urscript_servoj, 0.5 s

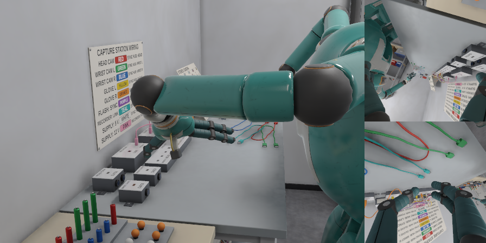R joints 65 121 -109 104 6 45 -16, 292 -494 916, 49 56 -67, -57 79 24, 24, tips 0 -21 145, 12 20 146, -12 20 146. L joints 50 84 -40 91 -43 82 24, 411 301 1000, -13 -73 -67, 96 6 -26, 126, tips 0 101 126, 12 -102 129, -12 -102 128. Torso joints 479. Base. Camera 209 1140 1275, 24 -94 -24, -97 -24 -3
servoj([1.1353, 2.1129, -1.9090, 1.8191, 0.1000, 0.7828, -0.2717]) # right
rq_move(207) # right
set_thumb([0.000, -0.021, 0.145]) # right
set_index([0.012, 0.020, 0.146]) # right
set_middle([-0.012, 0.020, 0.146]) # right
servoj([0.8659, 1.4643, -0.7067, 1.5885, -0.7534, 1.4340, 0.4141]) # left
rq_move(0) # left
set_thumb([0.000, 0.101, 0.126]) # left
set_index([0.012, -0.102, 0.129]) # left
set_middle([-0.012, -0.102, 0.128]) # left
set_torso([0.479])
set_base([0.000, 0.000, 0.0000])

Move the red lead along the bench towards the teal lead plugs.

servoj([1.1252, 2.0050, -1.9946, 1.7765, 0.2351, 0.7438, -0.4317]) # right
set_thumb([0.000, -0.021, 0.146]) # right
set_index([0.012, 0.021, 0.146]) # right
set_thumb([0.000, 0.103, 0.125]) # left
